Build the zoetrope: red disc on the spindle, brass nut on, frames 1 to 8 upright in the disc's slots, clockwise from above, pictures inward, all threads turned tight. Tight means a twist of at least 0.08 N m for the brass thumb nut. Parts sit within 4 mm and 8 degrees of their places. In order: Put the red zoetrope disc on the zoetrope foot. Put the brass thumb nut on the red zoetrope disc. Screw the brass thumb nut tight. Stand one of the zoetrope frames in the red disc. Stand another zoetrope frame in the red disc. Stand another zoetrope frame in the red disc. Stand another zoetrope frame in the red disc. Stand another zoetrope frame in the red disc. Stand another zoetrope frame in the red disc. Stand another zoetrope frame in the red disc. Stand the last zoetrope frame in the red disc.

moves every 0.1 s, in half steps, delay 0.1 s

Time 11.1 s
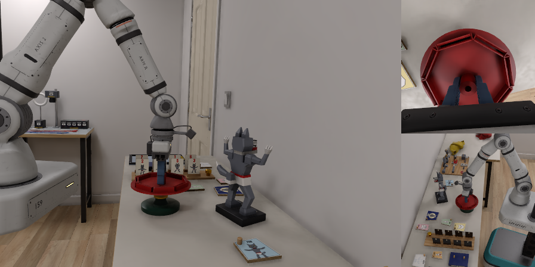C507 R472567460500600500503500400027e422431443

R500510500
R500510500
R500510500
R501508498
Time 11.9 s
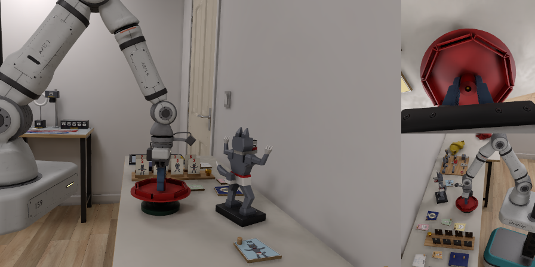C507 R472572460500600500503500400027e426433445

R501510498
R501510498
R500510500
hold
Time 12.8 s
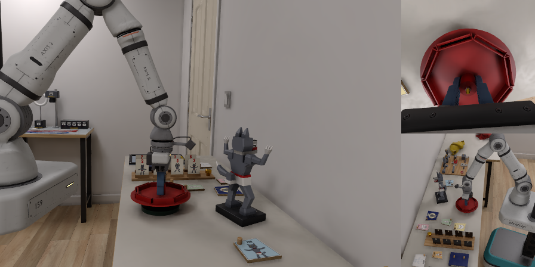C507 R472575460500600500503500400029e429435445

hold
hold
hold
R500482500
R500454500
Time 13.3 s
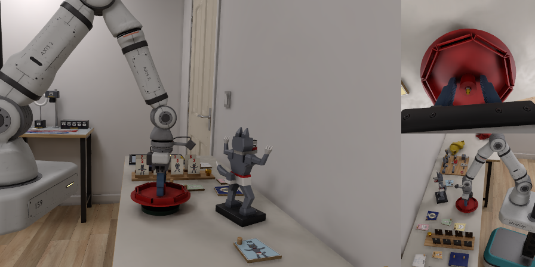C507 R472575460500600500503500400044e429435445

R502424505500498500500
R507404517500492500500
R520420545500484500500
R539460583500478500500
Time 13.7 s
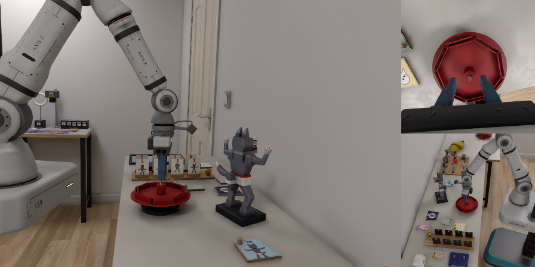C507 R473560462500600500505500400044e418429442

R550490611499474502500
R553500620499472502500
R552500618500470500500
R552500618501468498500
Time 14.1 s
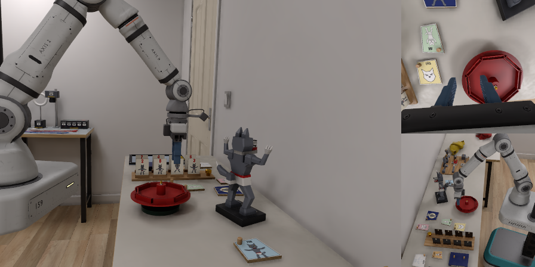C507 R483555483499600499523500403044e422433452

R552500618503466499500
R553500616502466501500
R553500616500468500500
R552500618501468498500
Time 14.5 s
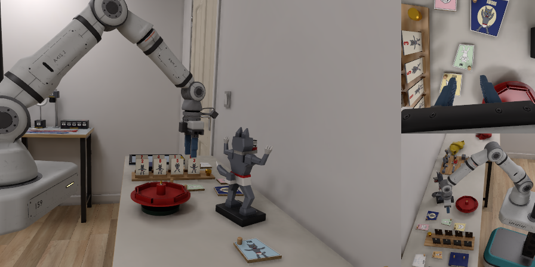C507 R494555508500600500547500412044e431443465

R552500618503470499503
R553500616502472501500
R551508609500476500500
R546520599501480498500
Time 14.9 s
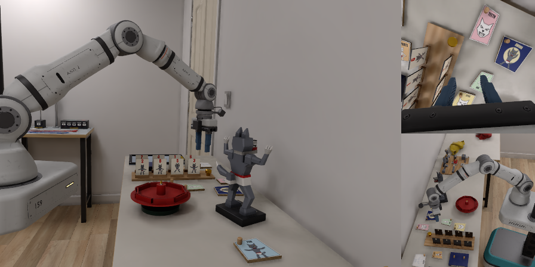C507 R505555534499600499565500424047e439460479

R532534571503486499500
R516550533
R504544508
R500520500
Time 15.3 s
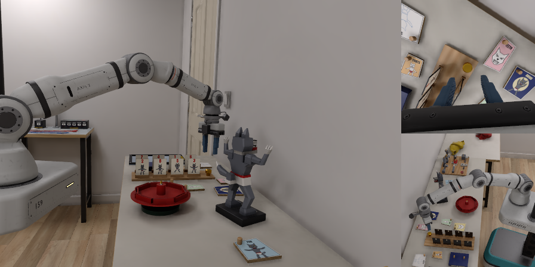C507 R512562549499600499573500432047e445480489

hold
hold
R501500498
hold
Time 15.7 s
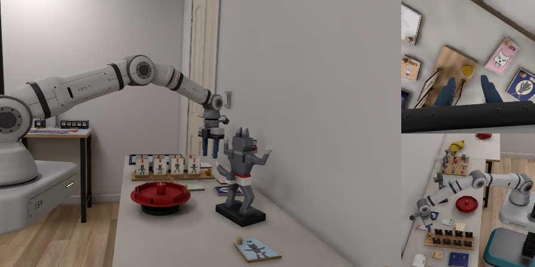C507 R512565549500600500573500432047e445481489

R498514499
R496538499
R496560499500500500496
R500570500
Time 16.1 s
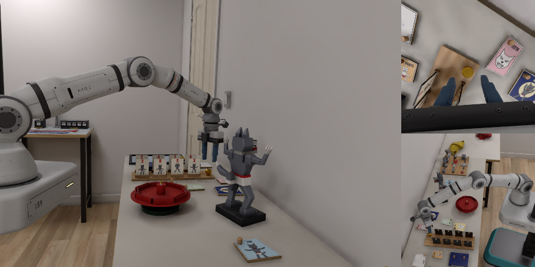C507 R512570549500600500573500431047e446482490

R500566500500500500494
R500550500
R498530499500500500472
hold
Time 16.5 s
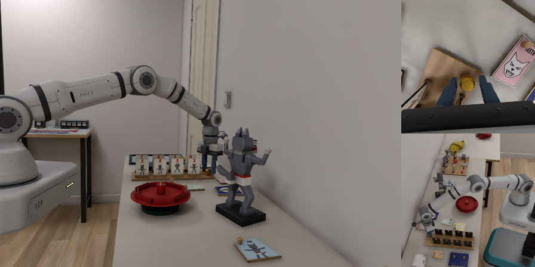C507 R512583549500600500573500431037e447488491

hold
hold
R500492500
R500478500
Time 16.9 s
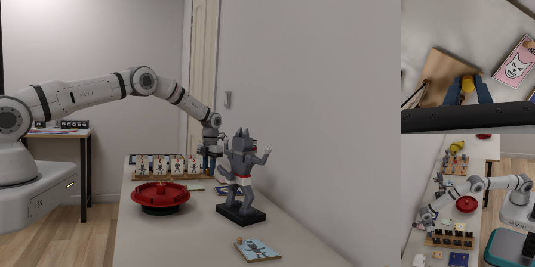C507 R512584549500600500573500431026e448489491

R500454500
R500428500
R496406494500488500500
R491396482500468500500
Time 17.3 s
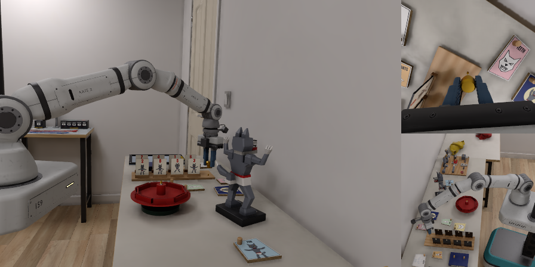C507 R511569548500600500575500434026e445481489

R479412452500450500500
R463448417500438500500
R452478394500430500500
R450488389498424499500
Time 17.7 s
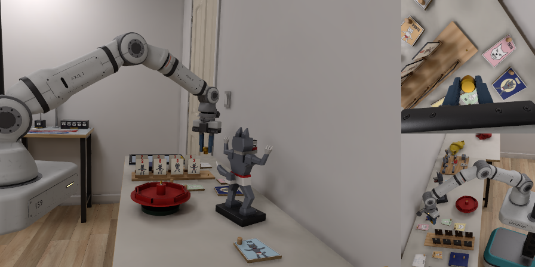C507 R506557536500600501594500466026e441465482

R452490394498422499500
R455490397497422501500
R457490400497422501500
R456492402500422500500
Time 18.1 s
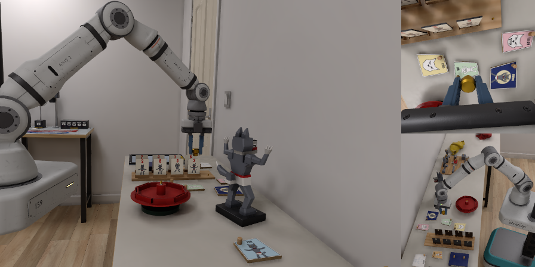C507 R496555513500600500597500523026e433447469

R455492404500422500500
R455490404497422501500
R456490402497422501500
R455492397500422500500
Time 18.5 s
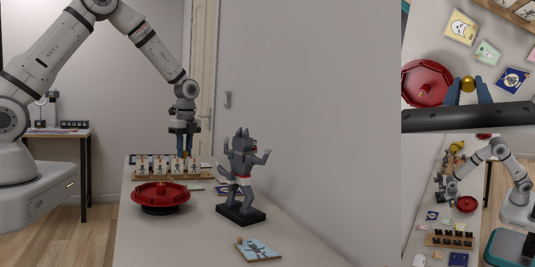C507 R485553489500600500563500578026e423434454

R453490392500424500500
R450490389498424499500
R454504401498430499500
R465528424499442502500
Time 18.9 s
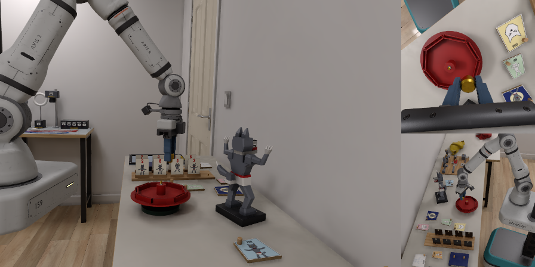C507 R476552469501600500519499598026e415428445

R482544454499458502500
R494548481498476499500
R498536495498490499500
R500516500500496500500
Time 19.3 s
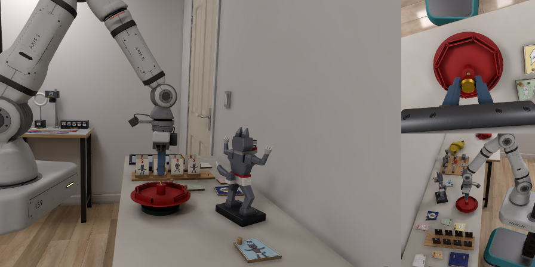C507 R472561460500600500492500600026e417428441

hold
hold
hold
hold
R500500500
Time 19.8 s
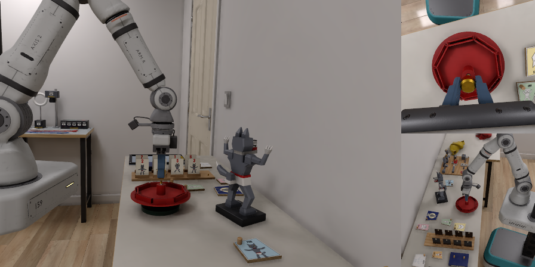C507 R472562460500600500491500600026e418429442

R499504502
R501508503
R502510501
R500510500
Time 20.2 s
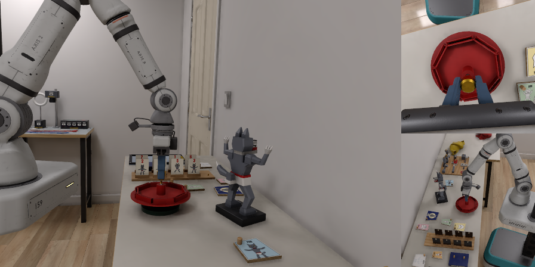C507 R472563461500600500491500600026e419429442

R498510499
R500510500
R500508500
hold
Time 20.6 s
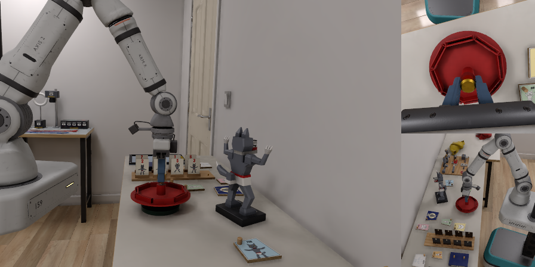C507 R472565460500600500491500600026e421430443

R500498500
hold
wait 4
R500500500500550500500
R502500501500600500500
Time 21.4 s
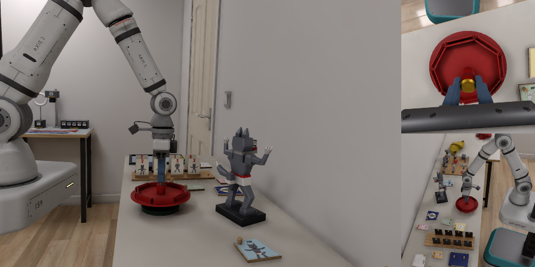C507 R472565460500600500491500600026e421430443

R501500503500618500500
R501500503500618500500
R501500503500618500500
R501500503500620500500
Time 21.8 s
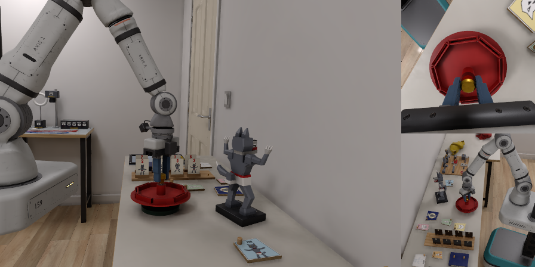C507 R472565461500600500566500575026e421430443

R501500503500620500500
R503500503500620500500
R503500503500620500500
R504500501500618500500
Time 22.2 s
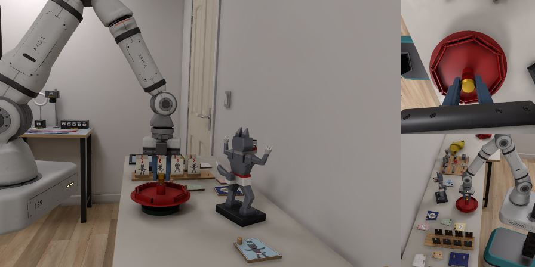C507 R472565460500600500600500496026e421430443

R504500501500618500500
R504500501500620500500
R504500501502620501500
R504500501502620501500
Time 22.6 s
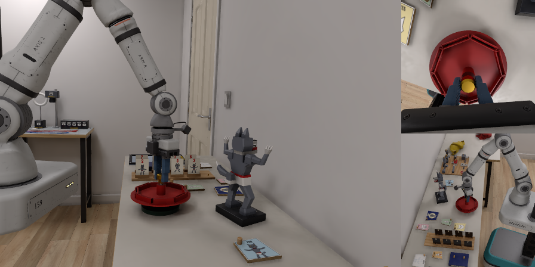C507 R472565460500600500560500420026e421430443

R504500501502620501500
R504500499502620501500
R504500499500620500500
R504500499500620500500
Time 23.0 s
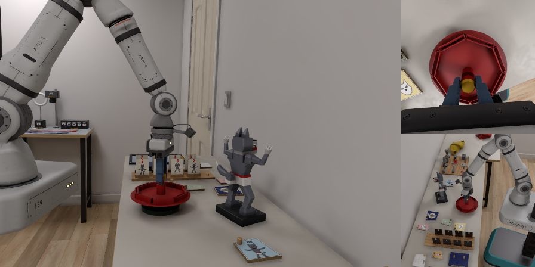C507 R472565460499600500464500407026e421431443

R503500499500618500500
R503500499500618500500
R503500499500620500500
R503500499500620500500
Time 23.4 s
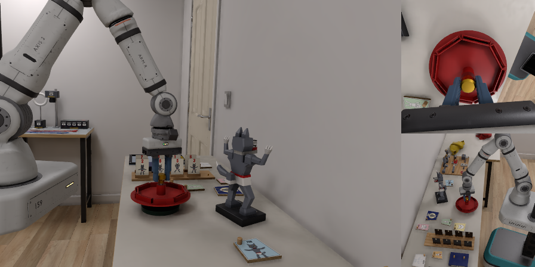C507 R472565460500600500409500458026e421430443

R503500499500620500500
R503500499500620500500
R501500498500620500500
R500500500500610500500
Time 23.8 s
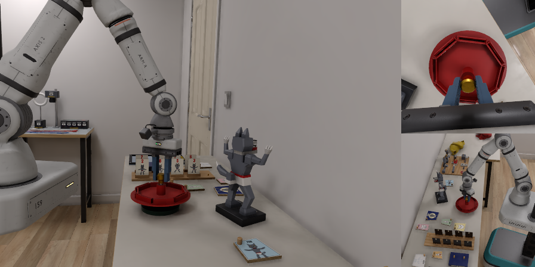C507 R472565460500600500411500545026e421430443

R500500500500570500500
R500500500500526500500
hold
hold
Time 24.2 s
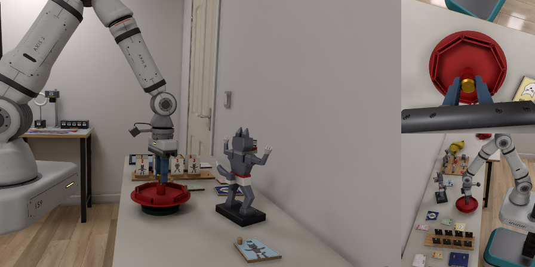C507 R472565460500600500446500584026e421430443

R500500500500500500511
hold
hold
hold
R500500500500492500500
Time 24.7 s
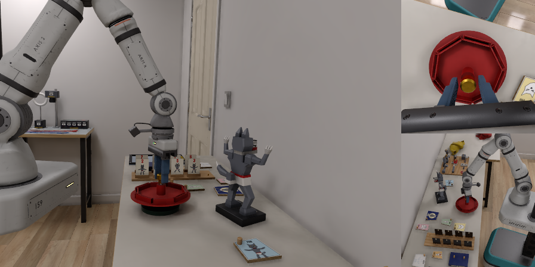C507 R472565460500600500446500584037e421430443

R500500500500450500500
R500500500500406500500
R500500500500384500500
R500500500500380500500
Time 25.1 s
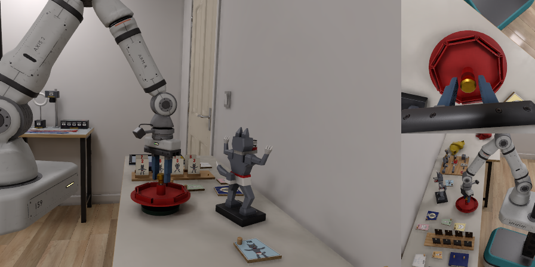C507 R472566461500600500414500551037e421430443

R500500500500380500500
R500498500500380500500
R500498500500380500500
R500500500500380500500
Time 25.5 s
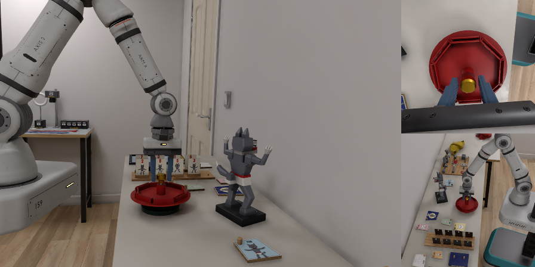C507 R472565461500600500407500464037e421430443

R500500500500380500500
R500500500500380500500
R500500500500380500500
R500500500500378500500
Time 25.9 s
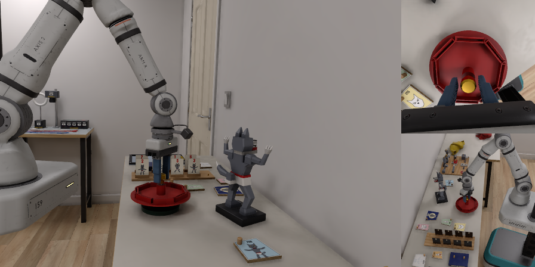C507 R472565461500600500470500405037e421430443

R500500500500378500500
R500500500500380500500
R500500500500380500500
R500498500500380500500
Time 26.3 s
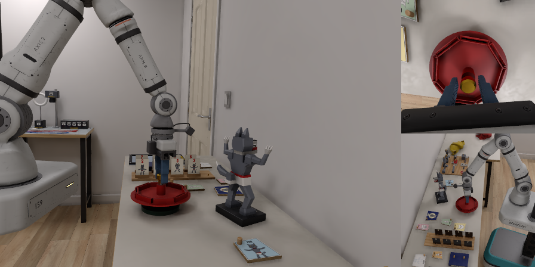C507 R472566461500600500556500417037e422431443

R500498500500380500500
R500500500500380500500
R500500500500380500500
R500500500500380500500
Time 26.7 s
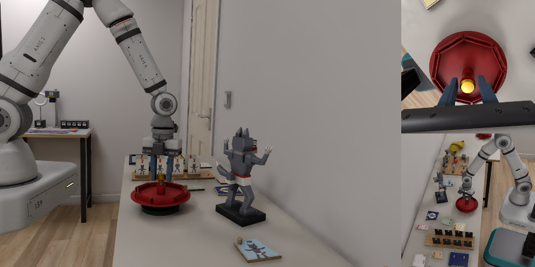C507 R472566461499600500600501503037e422431443

R500500500500380500500
R500500500500388500476
R500500500500430500500
R501498498501482498500
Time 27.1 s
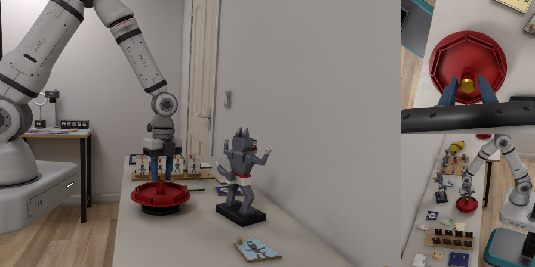C507 R473566461499600500573501568037e422431443

R501500498501546498500
R502500501500596500500
R502500501500616500500
R502500501500620500500
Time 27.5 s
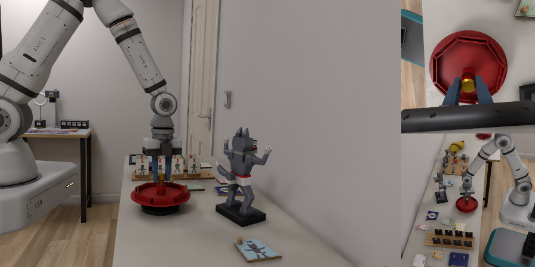C507 R472566460500600500595500532027e422431443

R502500501500622500500
R502500501500622500500
R502500501500622500500
R504500501500622500500
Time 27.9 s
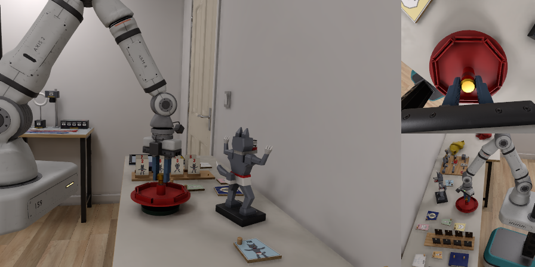C507 R472566460500600500584500446027e422431443

R504500501500620500500
R504500501500620500500
R504500501500622500500
R504500501500622500500
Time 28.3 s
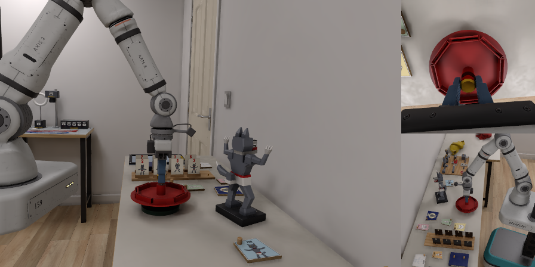C507 R472566460500600500511500401027e422431443

R504500501500622500500
R504500499500622500500
R504500499500620500500
R504500499500620500500
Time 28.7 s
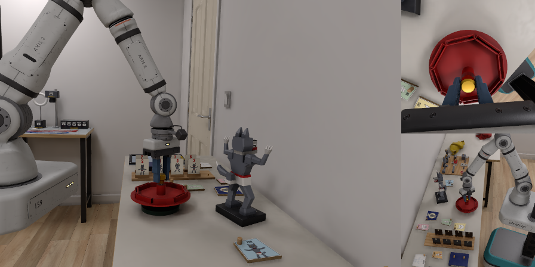C507 R472566461500600500429500430027e422431443

R503500499500622500500
R503500499500622500500
R503500499500622500500
R503500499500620500500
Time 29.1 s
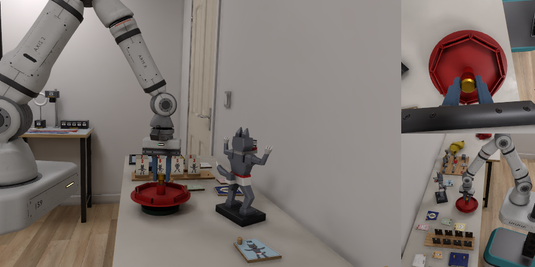C507 R472566461500600500401500512027e422431443

R503500499500620500500
R503500499500614500500
R503500499500572500500
R503500499500526500500
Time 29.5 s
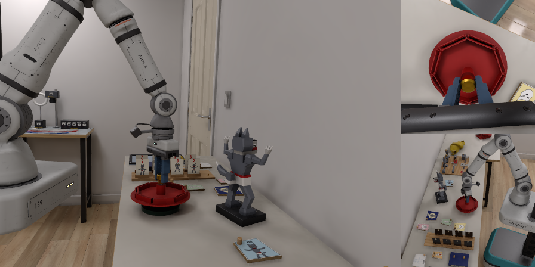C507 R472566461500600500442500581027e422431443

hold
hold
R502500501500500500511
hold
hold
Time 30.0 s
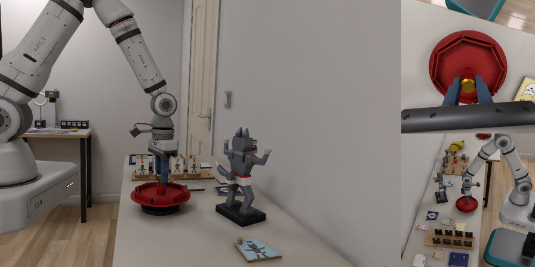C507 R472566461500600500446500584027e422431443

hold
R499498497500492500500
R498498499500450500500
R500500500500406500500
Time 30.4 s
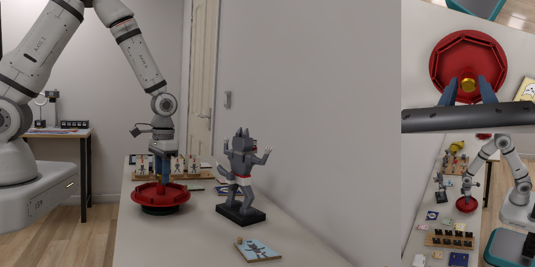C507 R473566460500600500440500580038e422431443

R500500500500384500500
R500500500500380500500
R500500500500380500500
R500500500500380500500
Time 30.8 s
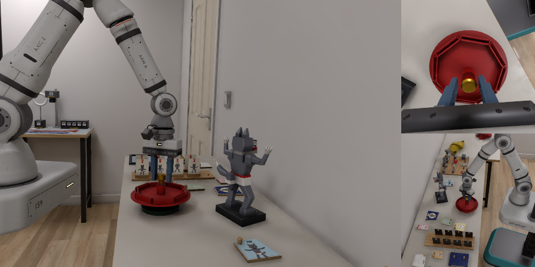C507 R473566461500600500400500508038e422431443

R500500500500380500500
R500498500500380500500
R500498500500380500500
R500500500500380500500
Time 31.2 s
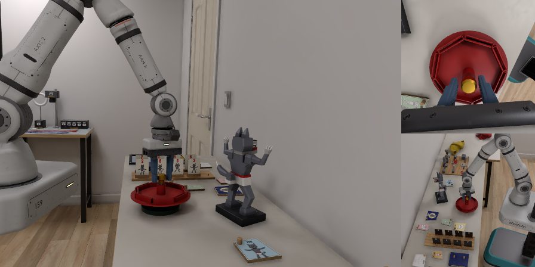C507 R473566461500600500424500435038e422431443

R498500499500380500500
R498500499500380500500
R500500500500380500500
R500500500500380500500
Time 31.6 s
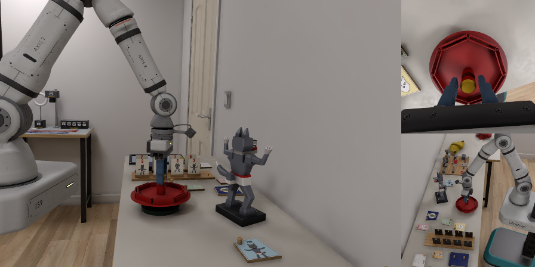C507 R472566461500600500514500401038e422431443

R500500500498380499500
R500500500498380499500
R500500500500380500500
R500500500500380500500
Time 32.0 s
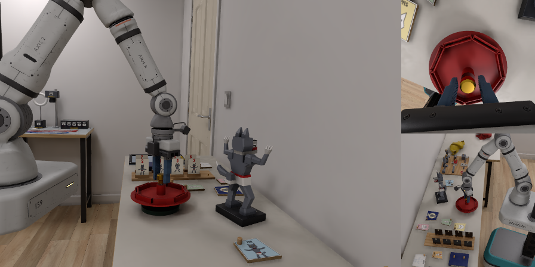C507 R472566461500600500580500440038e422431443

R500498500500380500500
R500498500500380500500
R500500500500380500500
R500500500500388500475
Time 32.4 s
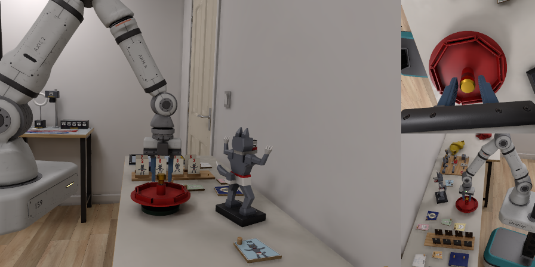C507 R473566461500600500593500536038e422431443

R500500500500428500500
hold
hold
hold
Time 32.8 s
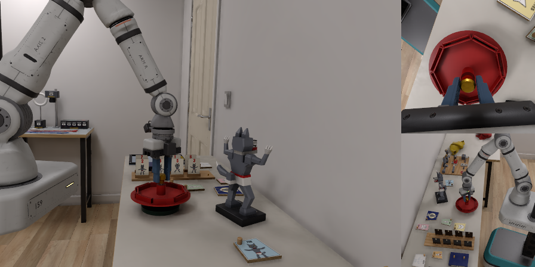C507 R472566460500600500570500572027e422431443

hold
R502500501501508498500
R502500501500550500500
R502500501500596500500
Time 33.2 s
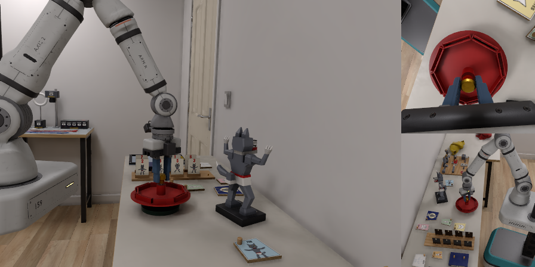C507 R472566460500600500571500570026e422431443

R502500501500616500500
R502500501500620500500
R502500501500622500500
R502500501500622500500
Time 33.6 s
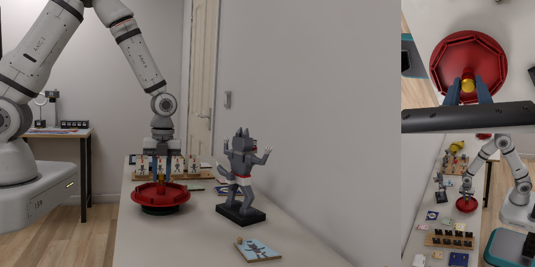C507 R472566460499600500600501500026e422431443

R502500501500622500500
R502500501500622500500
R502500501500622500500
R502500501500622500500
